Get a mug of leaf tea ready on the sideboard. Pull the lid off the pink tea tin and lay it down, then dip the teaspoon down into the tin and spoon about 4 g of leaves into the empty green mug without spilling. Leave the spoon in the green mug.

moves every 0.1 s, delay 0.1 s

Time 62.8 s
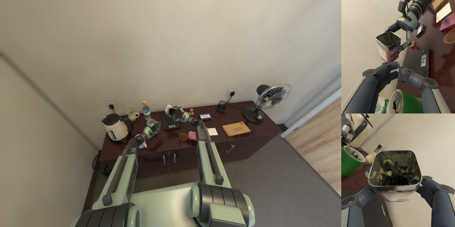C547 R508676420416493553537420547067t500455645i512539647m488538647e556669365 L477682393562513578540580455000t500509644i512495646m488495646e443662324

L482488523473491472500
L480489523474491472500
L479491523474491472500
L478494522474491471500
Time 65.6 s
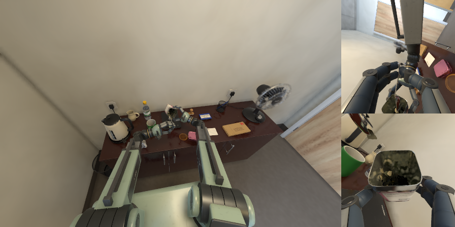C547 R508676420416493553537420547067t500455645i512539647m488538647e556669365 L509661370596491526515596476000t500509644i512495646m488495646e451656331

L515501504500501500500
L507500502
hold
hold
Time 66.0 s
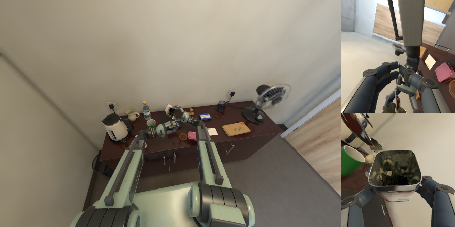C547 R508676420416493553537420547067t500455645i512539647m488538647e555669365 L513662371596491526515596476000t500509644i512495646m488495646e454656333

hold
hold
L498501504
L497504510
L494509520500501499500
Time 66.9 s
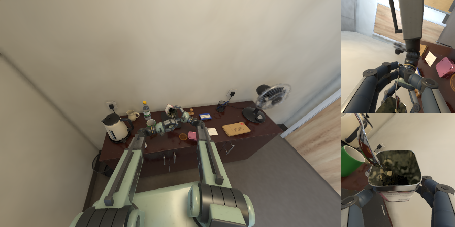C547 R508676420416493553537420547067t500455645i512539647m488538647e555669365 L511667381596490525516596476000t500509644i512495646m488495646e452663345

L490518537
L492515531
L494513526
L495510520
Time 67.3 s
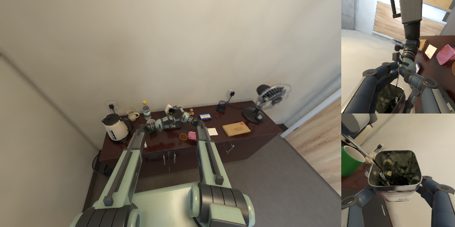C547 R508676420416493553537420547067t500455645i512539647m488538647e556669365 L508672393596490524516596476000t500509644i512495646m488495646e450668356

L496507515502499501500
L497504510505499502500
L498502505509500503500
L499501503512500503500
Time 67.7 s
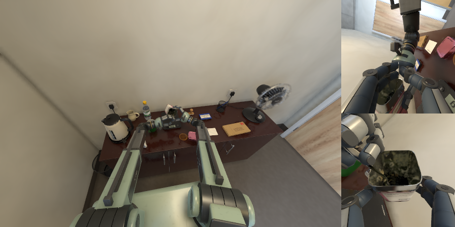C547 R508676420416493553537420547067t500455645i512539647m488538647e556669365 L507675398596491525515597479000t500509644i512495646m488495646e449670360

L499501501515500504500
L500501498516500504500
L501500494516500504500
L503498488514500503500
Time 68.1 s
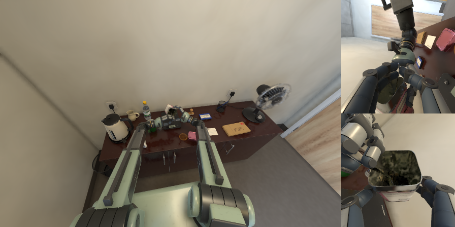C547 R508676420416493553537420547067t500455645i512539647m488538647e556669365 L507676398597491523511599495000t500509644i512495646m488495646e449671361

L505495481511500503500
L507492473508500502500
L508490467506500502500
L508489464505500501500
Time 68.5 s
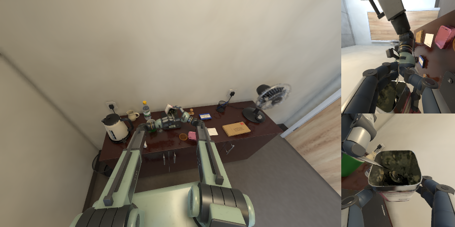C547 R508676420416493553537420547067t500455645i512539647m488538647e556669365 L508674392597491522508599507000t500509644i512495646m488495646e450669354

L508488463
L507488464503500500500
L504488465502499500500
L497490468502496501500
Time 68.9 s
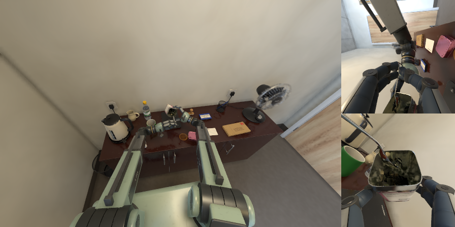C547 R508676420416493553537420547067t500455645i512539647m488538647e556669365 L511671380597491522507599511000t500509644i512495646m488495646e452665343

L488493473502493501500
L478499482502489501500
L471504491501486501500
L468510501500483502500
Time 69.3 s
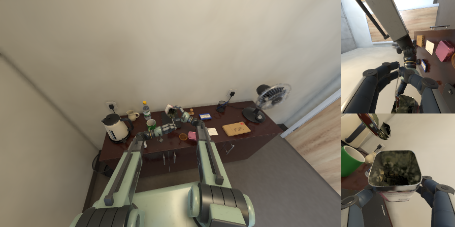C547 R508676420416493553537420547067t500455645i512539647m488538647e556669365 L506669372595491530505599514000t500509644i512495646m488495646e449663330

L467515508500481502500
L467517514499480502500
L468519517499480502500
L467519519499480502500
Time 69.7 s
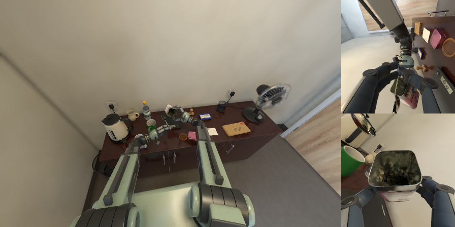C547 R508676420416493553537420547067t500455645i512539647m488538647e556669365 L496674375587493549500599514000t500509644i512495646m488495646e445666324

L468519520499480502500
L469518519499481501500
L473515517498483501500
L479511513499487501500
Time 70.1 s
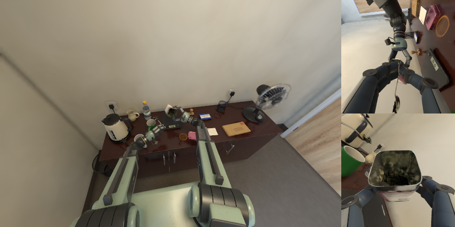C547 R508676420416493553537420547067t500455645i512539647m488538647e556669365 L485680382574495567496599513000t500509644i512495646m488495646e443670321

L486507509499492501500
hold
L497501502500498500500
hold
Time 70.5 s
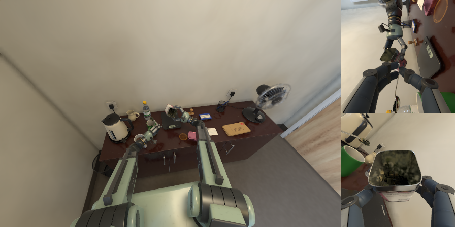C547 R508676420416493553537420547067t500455645i512539647m488538647e556669365 L481683385568496573494599511000t500509644i512495646m488495646e442671321

L500499500500499500500
hold
hold
hold
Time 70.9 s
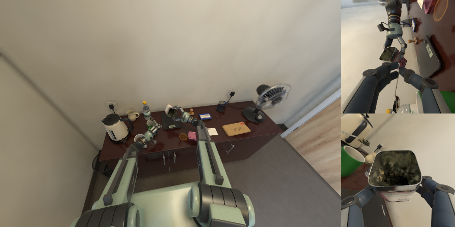C547 R508676420416493553537420547067t500455645i512539647m488538647e556669365 L480683386567496574494599511000t500509644i512495646m488495646e443671320

R502500499498502501500 L500500500498500499500
R505501499496503501500 L500500500495500498500
R511503497492506502500 L500502501490499495500
R516505497488509503500 L500503503485498492500
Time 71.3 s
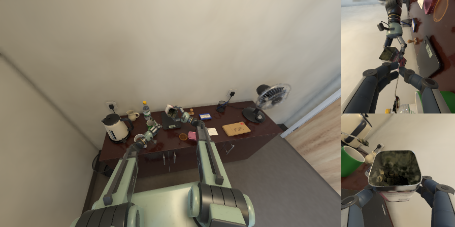C547 R509677420417493555539422549067t500455645i512539647m488538647e556669363 L480683386567498574495600508000t500509644i512495646m488495646e443670320

R520507495485512504500 L500504505479497487500
R521508495483513504500 L499503508475496483500
R522508495483513504500 L496500510473495479500
R523508495483513504500 L493496513472494476500
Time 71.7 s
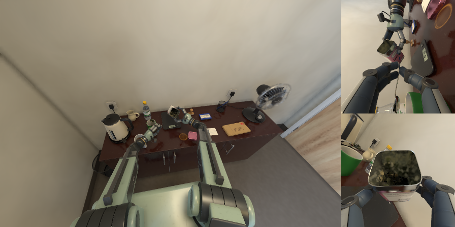C547 R515679419425500566548432555067t500455645i512539647m488538647e557667356 L480685387565506576509598485000t500509644i512495646m488495646e444667321

R523508495482514504500 L490492516472493474500
R523508495482514504500 L488488519472493473500
R522508495482514504500 L486487521472492472500
R523508496483513504500 L483487523472492472500
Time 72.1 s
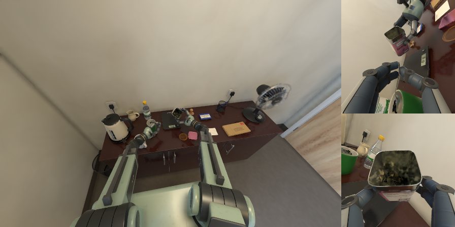C547 R523682417435511575560446559067t500455645i512539647m488538647e558664349 L477683393562513577537582457000t500509644i512495646m488495646e442662325

R523508496483513505500 L482488523473491471500
R523508496483514505500 L480489524473491471500
R522507496482514504500 L479491523473490471500
R522507496482514504500 L478494523473490471500
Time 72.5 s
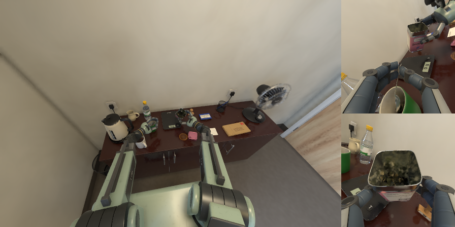C547 R531686416446523581572462558067t500455645i512539647m488538647e558660344 L472679400559518578563550441000t500509644i512495646m488495646e439657331

R522507496482513504500 L478498521475491473500
R522508496483513504500 L479500519478492475500
R522508496483513504500 L483502515482493480500
R523507496483514504500 L488503510487495486500
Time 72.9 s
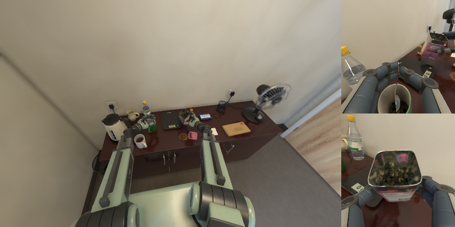C547 R538689414457537582581477553067t500455645i512539647m488538647e559655342 L465679407558523578578512439000t500509644i512495646m488495646e434655338

R523507496482514504500 L495503504494498494500
R523507496482514504500 L501504499500500501500
R522508497483513504500 L507507493506503508500
R521510498485512504500 L511510490509504513500
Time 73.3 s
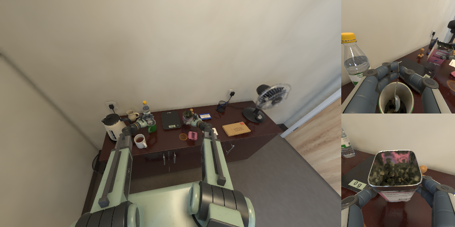C547 R546692413467551579590490544067t500455645i512539647m488538647e560651342 L463680409557524578580502440000t500509644i512495646m488495646e433656338

R516515498488509503500 L513513487512505516500
R510518499492506502500 L514515486512506517500
R505519499 L514516486512506517500
R502518499498502500500 L512515487511505515500
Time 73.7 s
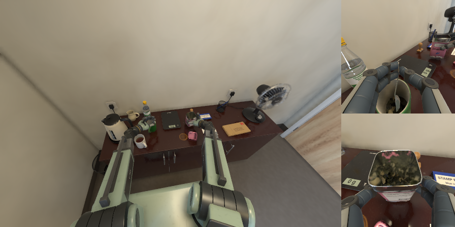C547 R551697412473560575594499535067t500455645i512539647m488538647e561652344 L467685405558524578575523438000t500509644i512495646m488495646e437660335

R500514499 L509512490509504512500
R499508500 L506508493506503508500
R499503500 L503505496503502505500
hold
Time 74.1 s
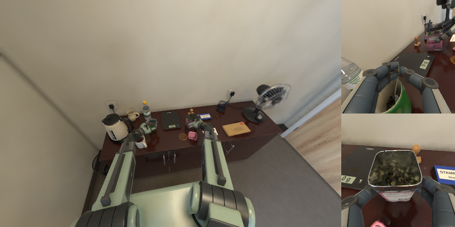C547 R551702412473561575594499534067t500455645i512539647m488538647e561655344 L470689402558524578568539437000t500509644i512495646m488495646e439662332

hold
hold
hold
hold
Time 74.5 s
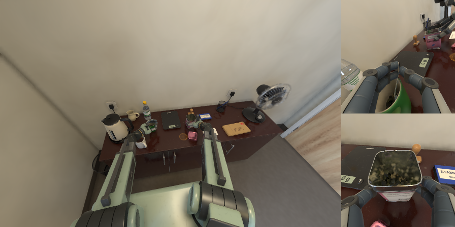C547 R551702412474561575594499534067t500455645i512539647m488538647e561655344 L470689401558524578567540437000t500509644i512495646m488495646e439663332

hold
hold
hold
hold
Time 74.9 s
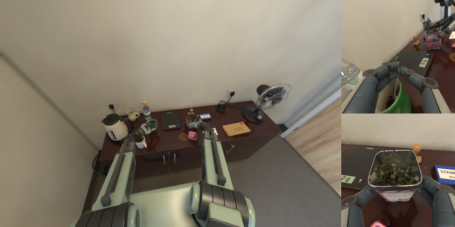C547 R551702412474561575594499534067t500455645i512539647m488538647e561655344 L470689401558524578567540437000t500509644i512495646m488495646e439663332

hold
hold
hold
hold
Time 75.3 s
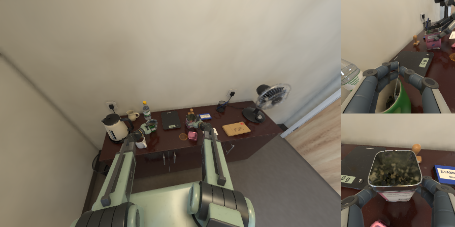C547 R551702412474561575594499534067t500455645i512539647m488538647e561655344 L470689401558524578567540437000t500509644i512495646m488495646e439663332

hold
hold
hold
hold
